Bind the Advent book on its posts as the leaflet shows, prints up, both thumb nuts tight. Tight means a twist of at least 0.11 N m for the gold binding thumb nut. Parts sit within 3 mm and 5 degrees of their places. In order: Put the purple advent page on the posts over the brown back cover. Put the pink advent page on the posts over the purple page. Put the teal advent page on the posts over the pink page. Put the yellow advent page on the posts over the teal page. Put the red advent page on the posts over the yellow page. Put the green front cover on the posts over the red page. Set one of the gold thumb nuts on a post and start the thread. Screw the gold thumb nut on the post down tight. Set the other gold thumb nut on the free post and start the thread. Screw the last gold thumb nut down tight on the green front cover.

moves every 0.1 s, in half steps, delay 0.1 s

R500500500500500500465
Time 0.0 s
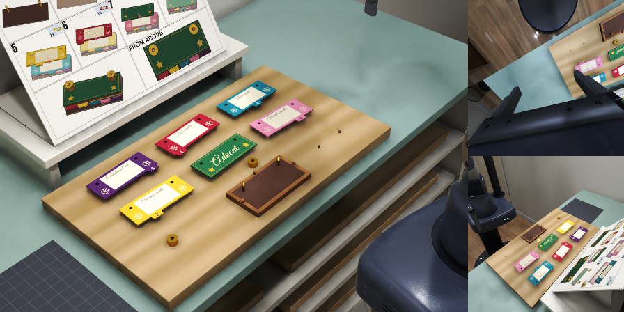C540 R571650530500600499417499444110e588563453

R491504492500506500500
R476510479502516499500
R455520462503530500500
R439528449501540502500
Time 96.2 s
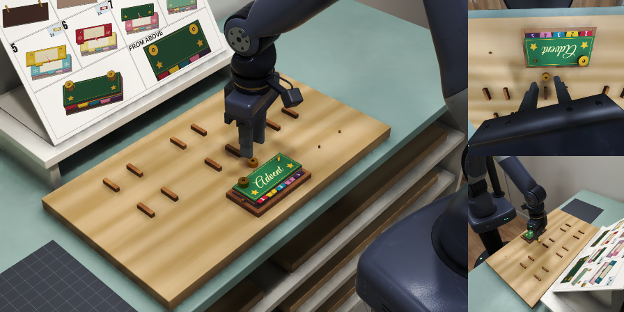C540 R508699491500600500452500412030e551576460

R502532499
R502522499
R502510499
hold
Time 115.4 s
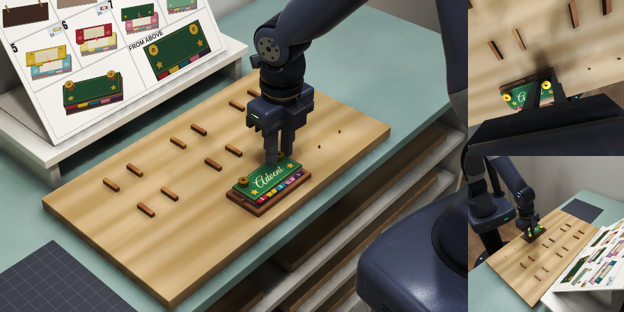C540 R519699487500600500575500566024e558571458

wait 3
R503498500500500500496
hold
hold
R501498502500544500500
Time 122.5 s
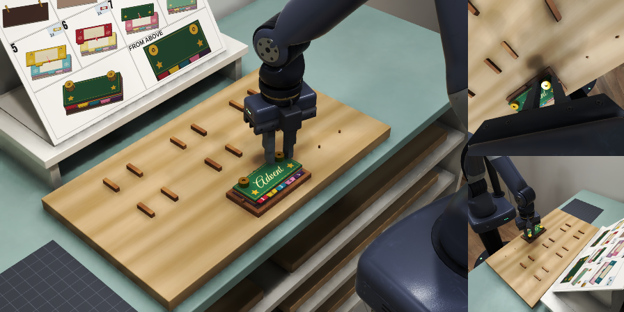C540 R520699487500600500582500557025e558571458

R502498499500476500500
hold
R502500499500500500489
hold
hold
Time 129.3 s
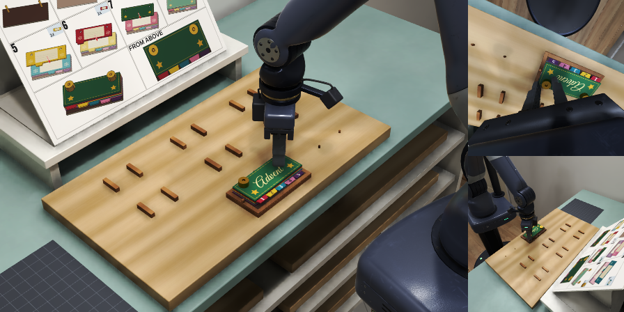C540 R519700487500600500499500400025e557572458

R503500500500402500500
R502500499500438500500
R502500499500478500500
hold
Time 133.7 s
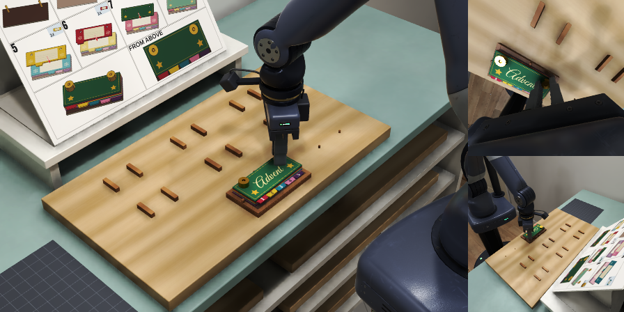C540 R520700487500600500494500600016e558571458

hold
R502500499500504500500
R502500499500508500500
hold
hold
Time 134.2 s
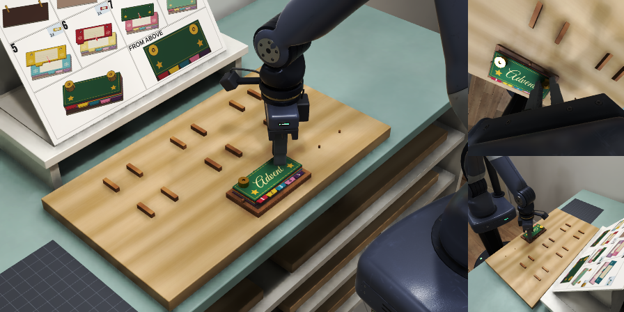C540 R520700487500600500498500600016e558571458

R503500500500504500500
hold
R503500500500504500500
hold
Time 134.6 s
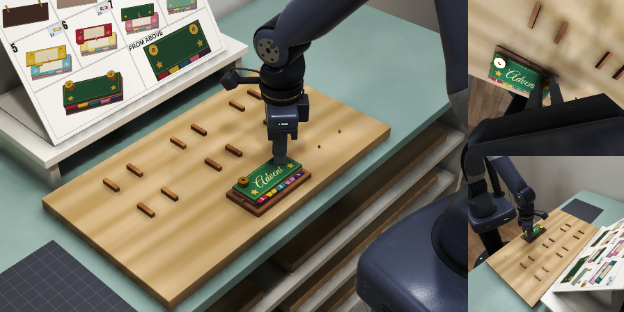C540 R520700487500600500499500600016e558571458

hold
R502500499500502500500
R502500499500504500500
hold
hold
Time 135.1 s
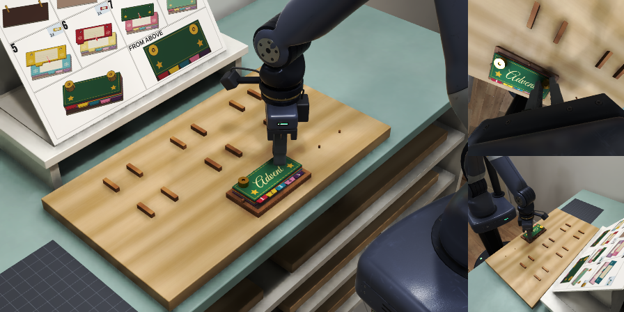C540 R520700487500600500501500600016e558571458

R503500500500504500500
R503500500500506500500
hold
hold
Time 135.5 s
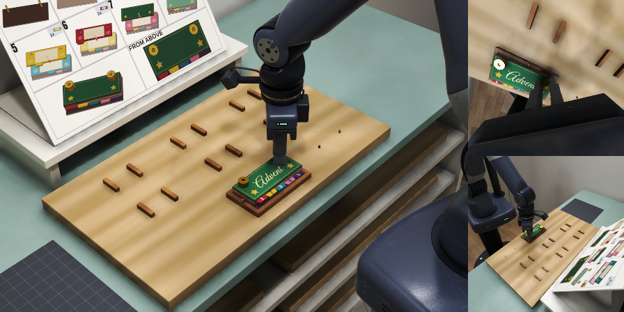C540 R520700487500600500503500600016e558572458

R502500499501502502510
hold
hold
hold
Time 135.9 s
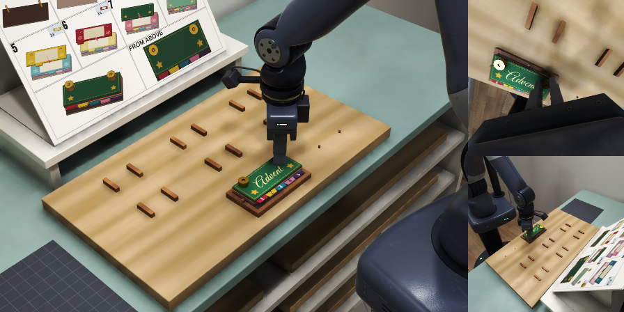C540 R520700487500600500504500600016e558571458

hold
hold
hold
R501498502
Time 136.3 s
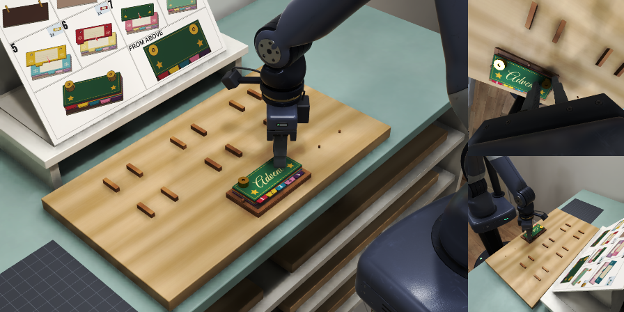C540 R520700487500600500504500600026e558571458

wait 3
R502482499500500500540
R502464499500500500540
R506446495500500500537
R514436489
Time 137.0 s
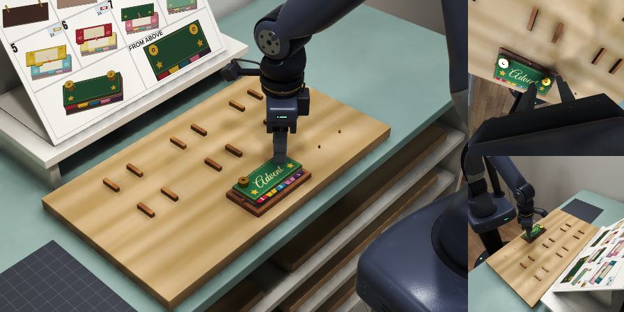C540 R520693487500600500504500600050e562569454

R522434480
R529440475
R525452477
R519468482
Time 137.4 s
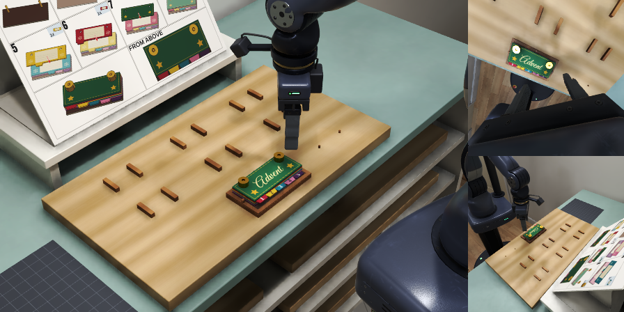C540 R524681483500600500504500600069e571564447

R508484491
R503496498
hold
hold
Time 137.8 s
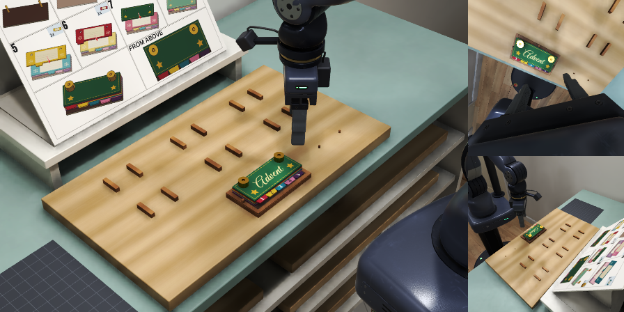C540 R526679481500600500504500600069e576563443

hold
hold
hold
hold
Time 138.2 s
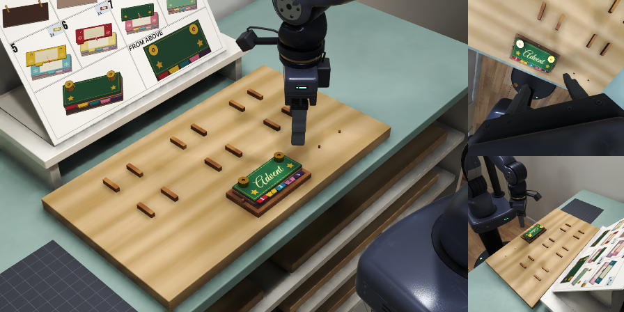C540 R526679481500600500504500600069e576563444

hold
hold
hold
hold
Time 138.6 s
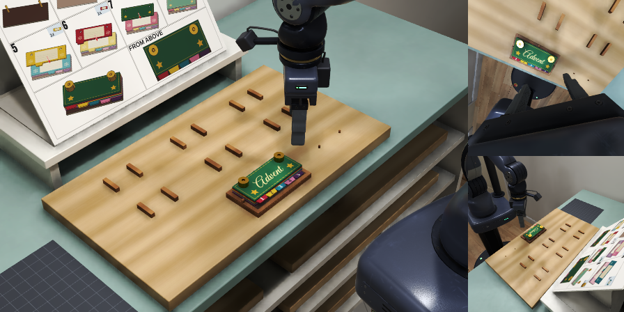C540 R526679481500600500504500600069e576563444

done
